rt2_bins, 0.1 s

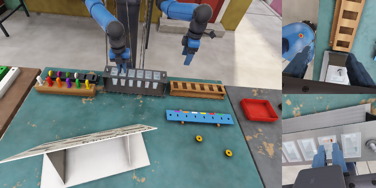R 424 16 120, 0 12 -99, -3 -99 -12, 16. L 373 343 195, 0 0 -100, 100 -3 0, 72. Base. Camera 1032 87 692, -62 4 -78, -3 100 8

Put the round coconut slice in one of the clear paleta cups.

0 128 128 128 128 128 128 211 128 128 128 128 128 128 59 128 128 128
